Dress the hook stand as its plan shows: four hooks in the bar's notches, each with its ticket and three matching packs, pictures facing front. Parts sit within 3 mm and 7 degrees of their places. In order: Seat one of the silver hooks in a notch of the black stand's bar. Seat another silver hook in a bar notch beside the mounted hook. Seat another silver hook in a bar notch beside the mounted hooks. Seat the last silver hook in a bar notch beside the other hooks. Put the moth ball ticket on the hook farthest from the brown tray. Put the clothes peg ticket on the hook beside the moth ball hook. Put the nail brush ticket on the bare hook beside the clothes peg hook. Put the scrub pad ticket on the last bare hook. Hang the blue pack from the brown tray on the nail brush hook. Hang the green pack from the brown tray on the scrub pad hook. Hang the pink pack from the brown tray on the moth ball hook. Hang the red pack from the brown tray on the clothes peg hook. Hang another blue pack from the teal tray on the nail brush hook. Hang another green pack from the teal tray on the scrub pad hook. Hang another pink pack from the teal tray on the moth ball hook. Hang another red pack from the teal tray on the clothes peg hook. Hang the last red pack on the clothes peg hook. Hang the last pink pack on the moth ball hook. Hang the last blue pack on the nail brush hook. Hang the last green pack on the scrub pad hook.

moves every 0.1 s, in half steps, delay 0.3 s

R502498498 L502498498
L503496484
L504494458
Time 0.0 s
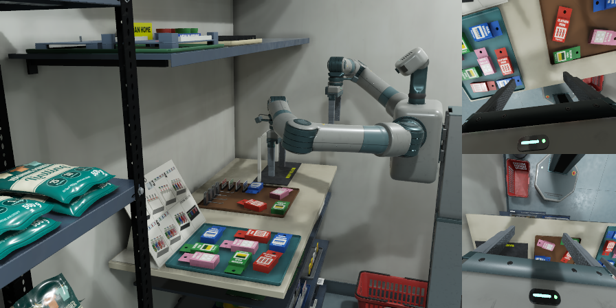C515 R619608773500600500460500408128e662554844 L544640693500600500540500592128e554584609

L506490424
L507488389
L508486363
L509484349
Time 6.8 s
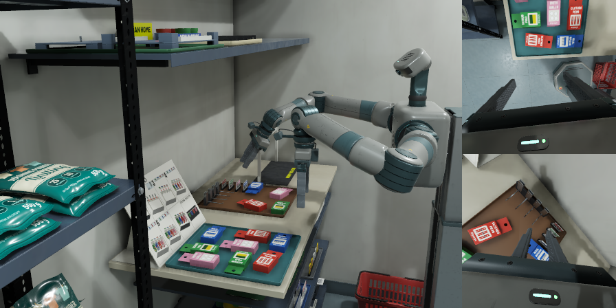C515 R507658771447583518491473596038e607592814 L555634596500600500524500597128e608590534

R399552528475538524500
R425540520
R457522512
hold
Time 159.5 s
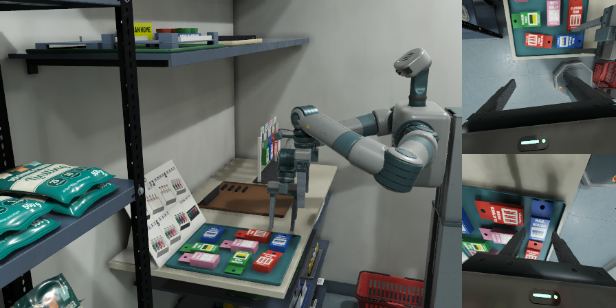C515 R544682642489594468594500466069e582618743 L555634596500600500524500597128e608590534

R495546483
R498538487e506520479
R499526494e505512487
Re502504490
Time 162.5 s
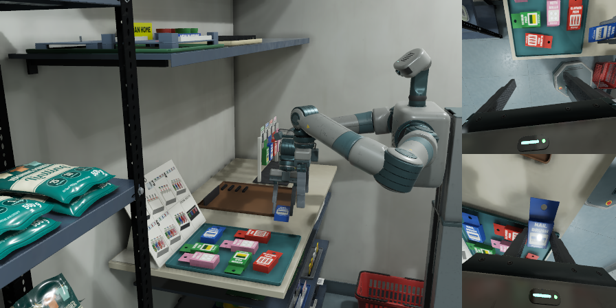C515 R548678673487594467598507483057e586616772 L555634596500600500524500597128e608590534

R534486665507452516500e578478635
R534486665507452516500
R532486665507454516500
R529486666510456520500
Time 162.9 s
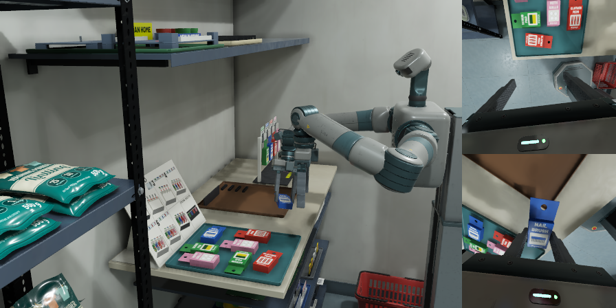C515 R553676699488594467598516509057e595613796 L555634596500600500524500597128e608590534

R527486668515460529500
R523486669523464539500
R521486669529468548500e627478602
R518486670537470554500e633478593
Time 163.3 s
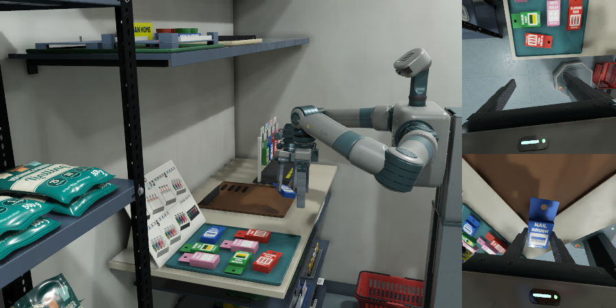C515 R558673729485594469589527537057e615609822 L555634596500600500524500597128e608590534

R518484670540472555500e642484586
R520484673545474553500e647488575
R520482673547476552500
R520482673549478550500
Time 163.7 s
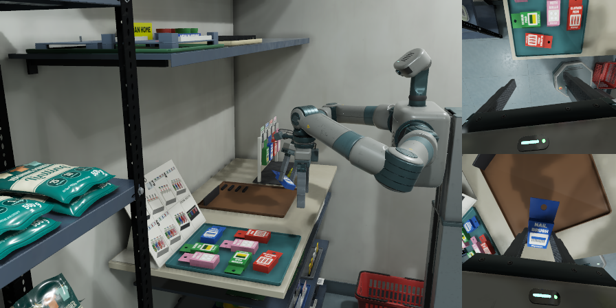C515 R560672753466592479573540555057e631607834 L556634596500600500524500597128e608590533

R520482673552480549500
R520480671554482547500
R522480671558482546500
R522478671561486544500
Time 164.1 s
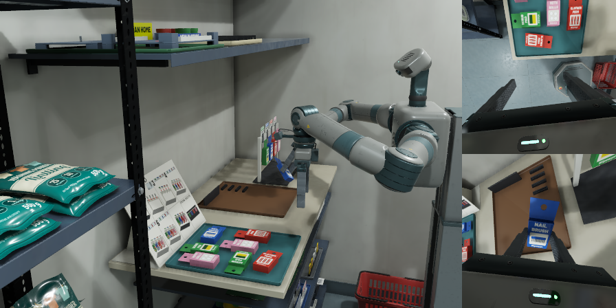C515 R563669781442581495552542574057e656605846 L556634596500600500524500597128e608590534

R524478672562488540500
R526476672560494540500
R527476670556498537500
R526478662547500531500
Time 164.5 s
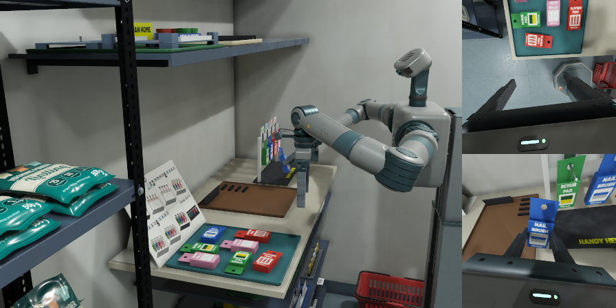C515 R566666812421560514534523591057e686605851 L556634597500600500524500597128e608590534

R527482648534502525500
R523486623521502516500
R519490593
R511492557
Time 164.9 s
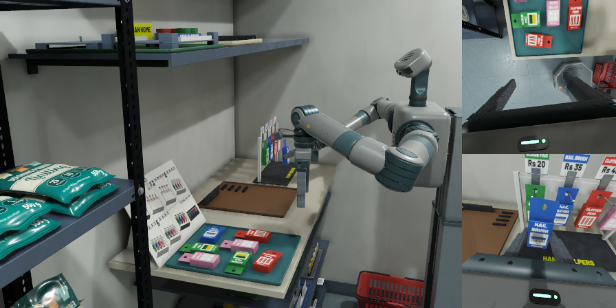C515 R570663836413541526531505595057e699604850 L556634597500600500524500597128e608590534

hold
hold
hold
hold
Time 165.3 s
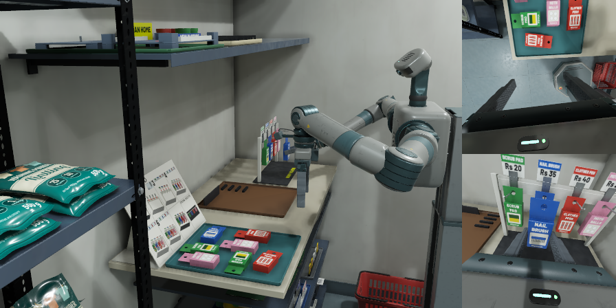C515 R572662851411534529531501595057e707601849 L556634597500600500524500597128e608590534

hold
hold
R501498496
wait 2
R503498496
hold
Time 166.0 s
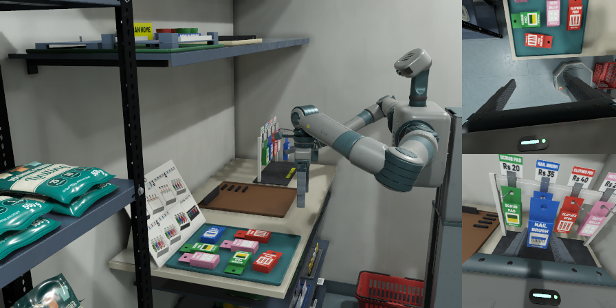C515 R572662851411534529532501595057e707601850 L556634597500600500524500597128e608590534

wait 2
R485500505502500502500
R469500510
R457500514503500505500
R456500516502500502500
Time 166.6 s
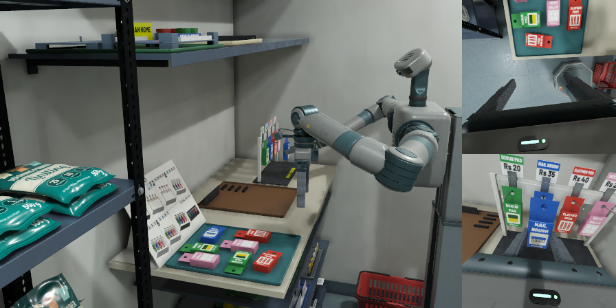C515 R572662851411534529532501595057e707601850 L556634597500600500524500597128e608590534

R456502516
R454504516
R452504515e448510504
R453504513
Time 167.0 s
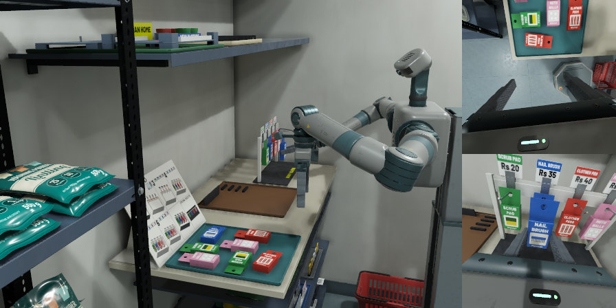C515 R566662853410533530531500595057e702603850 L555634597500600500524500597128e608590534

R465502512
R482504507
hold
hold
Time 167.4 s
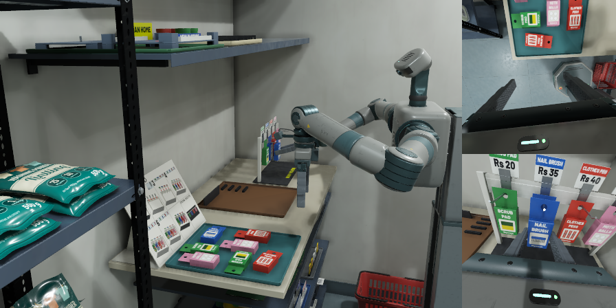C515 R559663855410533530531500595057e695605851 L556634597500600500524500597128e608590534

hold
hold
hold
R500498500
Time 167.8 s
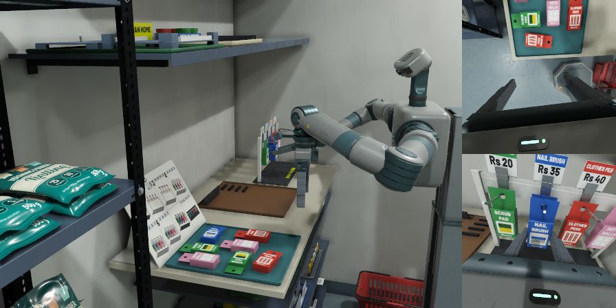C515 R556664856410533530531500595057e693606851 L556634597500600500524500597128e608590534

hold
hold
R500498500500500500515
hold
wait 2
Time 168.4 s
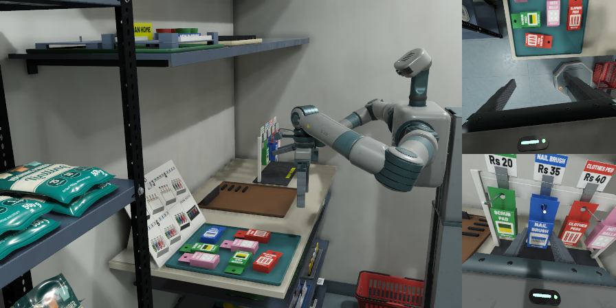C515 R556664856410533530531500595065e692606851 L556634597500600500524500597128e608590534

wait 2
R524496492
R546496484
R570498477
R578498474
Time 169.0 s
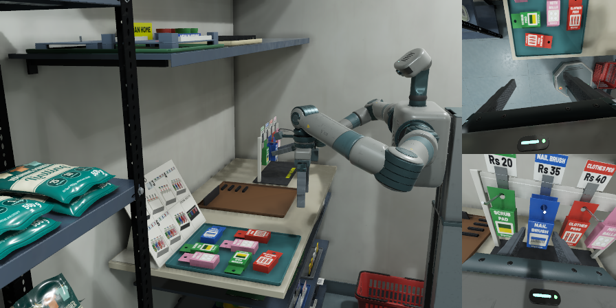C515 R556664856410533530531500595072e693606851 L555634597500600500524500597128e608590534

R576498476
R565498480
R543498486
hold
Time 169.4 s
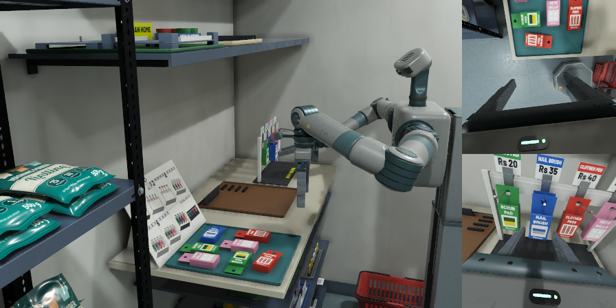C515 R566664853410533530532500595072e699604850 L556634597500600500524500597128e608590534

R509498496
hold
hold
hold
